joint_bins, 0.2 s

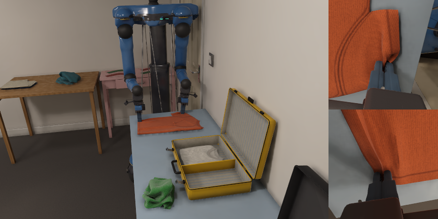R joints -24 -2 99 0 -97 -79, 392 -78 14, 0 0 -100, 97 23 0, 4. L joints 12 -32 122 7 -90 -89, 239 221 16, 3 -12 -99, -97 -22 0, 5. Torso joints 715. Base. Camera 2055 364 831, -91 -14 -40, -14 99 -4

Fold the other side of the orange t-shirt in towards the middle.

128 128 119 128 137 128 0 128 129 118 128 137 127 17 139 128 128 128
